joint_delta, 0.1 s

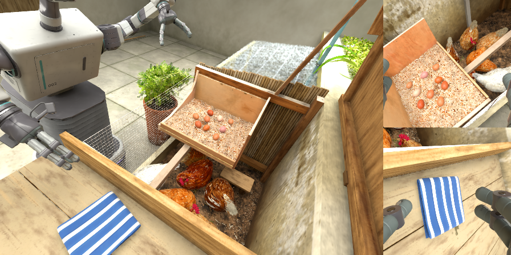R joints 45 71 2 128 -109 73 -132, 617 -284 387, 72 22 -65, 69 -24 68, 74, tips 0 -50 146, 12 40 147, -12 40 147. L joints 128 123 -65 127 -61 73 -126, 451 418 515, 72 -29 -63, -58 -76 -30, 126, tips 0 75 145, 12 -74 147, -12 -74 147. Torso joints 60. Camera 990 -399 799, -30 69 -66, 85 51 14

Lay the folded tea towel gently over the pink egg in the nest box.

R467515466512418466486481t500509500i500488500m500488500
